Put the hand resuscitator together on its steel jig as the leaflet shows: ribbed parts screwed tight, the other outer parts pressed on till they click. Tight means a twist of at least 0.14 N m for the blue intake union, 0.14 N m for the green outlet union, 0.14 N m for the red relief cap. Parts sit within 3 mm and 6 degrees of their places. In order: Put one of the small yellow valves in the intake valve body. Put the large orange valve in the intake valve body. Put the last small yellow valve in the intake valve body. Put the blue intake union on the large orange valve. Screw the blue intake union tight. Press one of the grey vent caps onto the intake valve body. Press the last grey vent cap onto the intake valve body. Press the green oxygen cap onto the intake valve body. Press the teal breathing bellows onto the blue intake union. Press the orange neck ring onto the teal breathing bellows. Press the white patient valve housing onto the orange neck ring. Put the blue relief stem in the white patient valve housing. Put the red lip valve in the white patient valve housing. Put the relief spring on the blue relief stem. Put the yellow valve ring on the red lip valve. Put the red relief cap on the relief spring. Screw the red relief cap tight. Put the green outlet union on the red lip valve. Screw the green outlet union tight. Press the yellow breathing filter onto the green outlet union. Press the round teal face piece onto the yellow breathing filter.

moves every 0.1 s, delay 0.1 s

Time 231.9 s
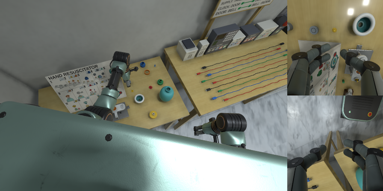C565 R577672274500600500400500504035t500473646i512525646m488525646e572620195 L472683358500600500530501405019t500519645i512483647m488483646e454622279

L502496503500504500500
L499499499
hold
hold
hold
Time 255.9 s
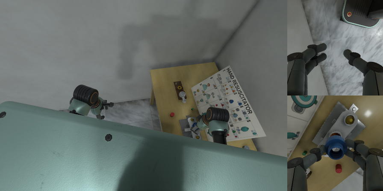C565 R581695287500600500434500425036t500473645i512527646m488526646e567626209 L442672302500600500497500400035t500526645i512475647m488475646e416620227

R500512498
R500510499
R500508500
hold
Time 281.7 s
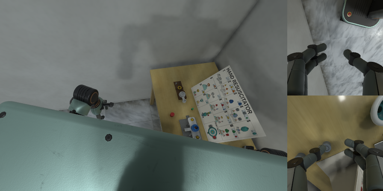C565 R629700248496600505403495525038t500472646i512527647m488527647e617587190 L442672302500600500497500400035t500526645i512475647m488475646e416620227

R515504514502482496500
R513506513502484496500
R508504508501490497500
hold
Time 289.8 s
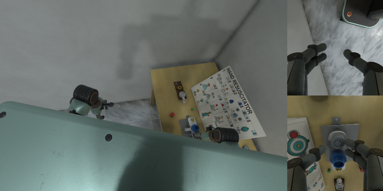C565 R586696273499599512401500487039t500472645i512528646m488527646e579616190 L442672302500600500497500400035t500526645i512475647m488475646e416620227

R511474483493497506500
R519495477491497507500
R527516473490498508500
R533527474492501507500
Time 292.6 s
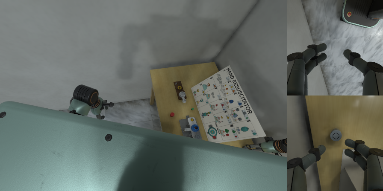C565 R663702258498600504402499479039t500472645i512528646m488527646e617599210 L442672302500600500497500400035t500526645i512475647m488475646e415620227

R499498499
hold
R499500499
R500507497501497500500t500503500i500498500m500498500
R500514494501494500500t500499500i500501500m500501500
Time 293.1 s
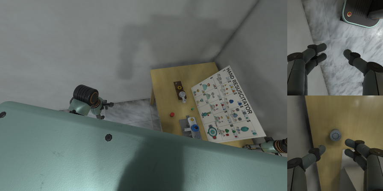C565 R663702258498600504402499479039t500472645i512528646m488527646e617599210 L442672302500600500497500400035t500526645i512475647m488475646e416620227

R500517494501493500500t500503500i500497500m500498500
R500517495500493499500t500499501i500500501m500500501
R499517498
R499517500
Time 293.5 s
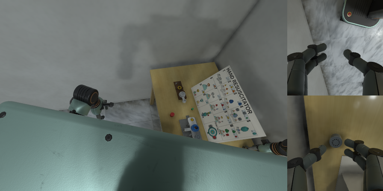C565 R663709256497600505405499470036t500473645i512527646m488527646e615603214 L442672302500600500497500400035t500526645i512475647m488475646e415620227

R499513500
R498509500500500500500
hold
hold
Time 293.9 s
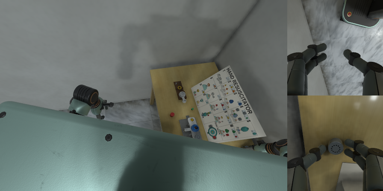C565 R663715256497600505405499469038t500472646i512527647m488527647e612607221 L442672302500600500497500400035t500526645i512475647m488475646e416620227

R500499499
hold
hold
Rt500505500i500495500m500495500
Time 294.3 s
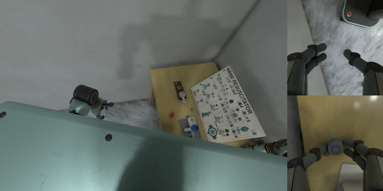C565 R663716256497600505405499469038t500472646i512527647m488527647e612607222 L442672302500600500497500400035t500526645i512475647m488475646e416620227

R499499500t500506500i500494500m500494500
Rt500506500i500494500m500494500
Rt500506500i500494500m500494500
Rt500502499i500498499m500498499
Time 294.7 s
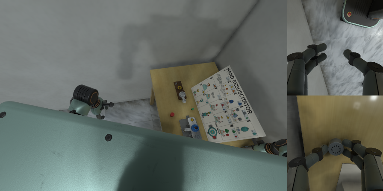C565 R663716256497600505405499469027t500478646i512522647m488521647e612607222 L442672302500600500497500400035t500526645i512475647m488475646e416620227

Rt500512496i500491497m500491497
R500497499t500521491i500484494m500484494
R504490498501500499500t500525488i500481492m500481492
R508482497501501498500t500523489m500482493
R506474497500500498500t500523490i500480493m500481493
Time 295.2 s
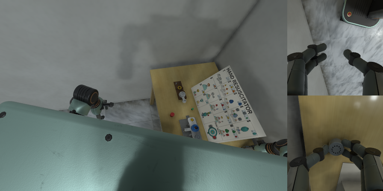C565 R664714256498600505405500469023t500480645i512520646m488520646e613606220 L442672302500600500497500400035t500526645i512475647m488475646e416620227

R499470497500498499500t500524489i500479492
R487473497499496500500m500480493
R476478497498494501500
R463484495497490502500
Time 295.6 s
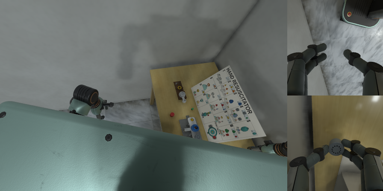C565 R664704255500600505406501467022t500481645i512520646m488519646e617598208 L442672302500600500497500400035t500526645i512475647m488475646e415620227

R454490492496488503500
R449495489497487503500
R446497488497487503500
R444497488498487503500
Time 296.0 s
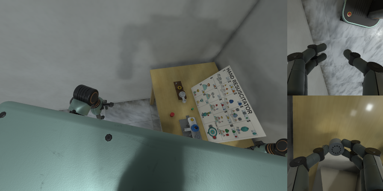C565 R646699252497600499412497452022t500481645i512520646m488519646e619591198 L442672302500600500497500400035t500526645i512475647m488475646e416620227

R445496490499489503500t500523490i500480493m500481493
R445494493500491503500
R445493497500493504500
R445491505501496503500
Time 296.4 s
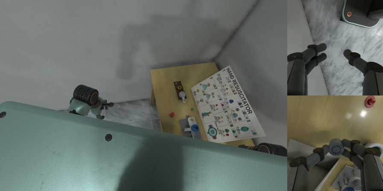C565 R623698248494600497422493438022t500481645i512520646m488519646e616588190 L442672302500600500497500400035t500526645i512475647m488475646e416620227

R447488514502500501500
R455486526502505499500
R463486537503509497500
R472486546503513496500
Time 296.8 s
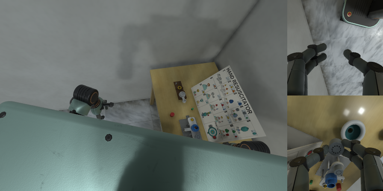C565 R601694253492600499422493437022t500481645i512520646m488519646e607596185 L442672302500600500497500400035t500526645i512475647m488475646e416620227

R479485550503515496500
R483484552502516497500
R483483552501516498500
R482482551501516499500
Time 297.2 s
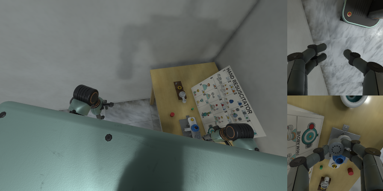C565 R592687274498600504411500455022t500481645i512520646m488519646e590613193 L442672302500600500497500400035t500526645i512475647m488475646e416620227

R480482549501516500500
R479491546500515501500
R478502544500514502500
R484517529500510501500
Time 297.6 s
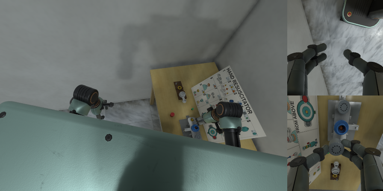C565 R584681295499600505403501477022t500481645i512520646m488519646e573625213 L442672302500600500497500400035t500526645i512475647m488475646e416620227

R491526513
R497522502501501500500t500522491
R500511499
R500504498
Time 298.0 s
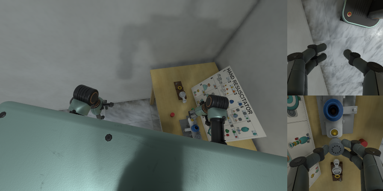C565 R579690303499600505401499485022t500481645i512520646m488519646e565628222 L442672302500600500497500400035t500526645i512475647m488475646e416620227

hold
hold
Ri500482493m500483493
hold
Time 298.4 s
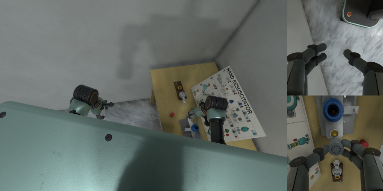C565 R579691303499600506401499485023t500480645i512520646m488519646e565628222 L442672302500600500497500400035t500526645i512475647m488475646e416620227

Rt500521490
R501499499t500521491
hold
R501499499t500522490i500481493
hold
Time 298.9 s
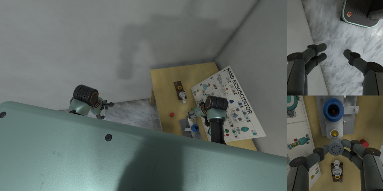C565 R579691303499600506401499485023t500480645i512520646m488519646e565628221 L442672302500600500497500400035t500526645i512475647m488475646e416620227

hold
hold
R501505495501500501500
R502511491501500503500
R503514491502500503500
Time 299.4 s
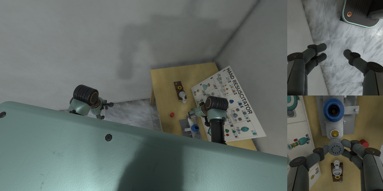C565 R580692302498600506401499485023t500480645i512520646m488519646e566628220 L442672302500600500497500400035t500526645i512475647m488475646e416620227

R502513493502500503500
R501510495
R500507498
R499506500
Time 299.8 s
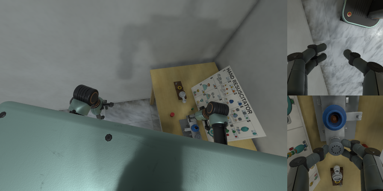C565 R580698299494600508401495485023t500480645i512520646m488519646e569627218 L442672302500600500497500400035t500526645i512475647m488475646e416620227

R499508500
R500508499
R500508499
R500507499
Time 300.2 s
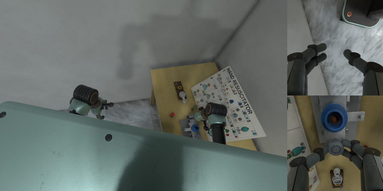C565 R580701299494600508401495485023t500480645i512520646m488519646e568627218 L442672302500600500497500400035t500526645i512475647m488475646e416620227

R500506500
R500506499
R500507499
Rt500523490i500480492m500481493
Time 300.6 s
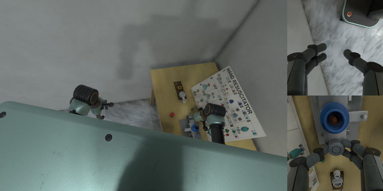C565 R580703300494599508401495485022t500481645i512520646m488519646e568627219 L442672302500600500497500400035t500526645i512475647m488475646e416620227

R500506499i500479492
Rt500524489m500480492
Rt500525489i500478492
Rt500519492i500483494m500484494
R500503499t500507498i500494499m500495499
R500500499t500499500i500501500m500501500
R500499499t500498500i500502500m500502500
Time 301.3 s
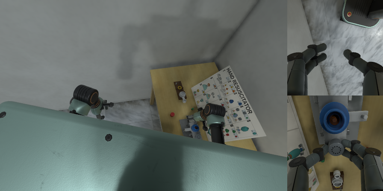C565 R580703300494600508401495485024t500480645i512521646m488520646e568627220 L442672302500600500497500400035t500526645i512475647m488475646e416620227

Rt500497500i500503500m500503500
R500499499t500496500i500504500m500504500
R500496499t500494500i500506500m500507500
R500489499i500504500m500505500
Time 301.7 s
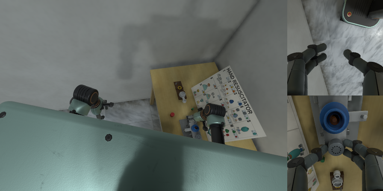C565 R580703299494600508401495485032t500476645i512525646m488524646e568627219 L442672302500600500497500400035t500526645i512475647m488475646e416620227

R501483501500501500500
R505482508500506500500
R508485516499512500500t500499501
R511494522497515499500
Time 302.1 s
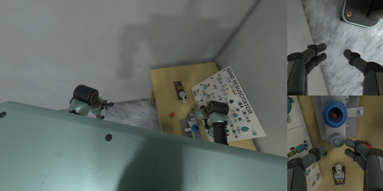C565 R582697302495600508400495491039t500472645i512528646m488528646e569627219 L442672302500600500497500400035t500526645i512475647m488475646e416620227

R511504524496517499500
R511509526497518499500
R510509526498518499500
R510507526498518499500
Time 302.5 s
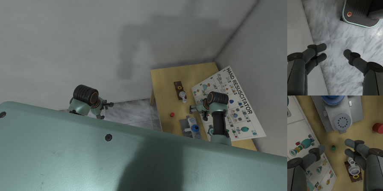C565 R586698312497600504401497516040t500471646i512528646m488528646e570627231 L442672302500600500497500400035t500526645i512475647m488475646e416620227

R509506525497518499500
R507504525497517499500
R506503524498516499500
R504504514499511499500
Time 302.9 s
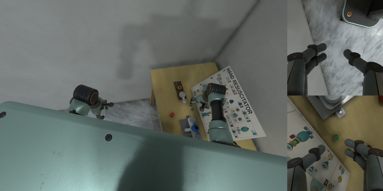C565 R590701323499600500409499541040t500471646i512528646m488528646e571625246 L442672302500600500497500400035t500526645i512475647m488475646e416620227

R501505504
R500503499
hold
hold
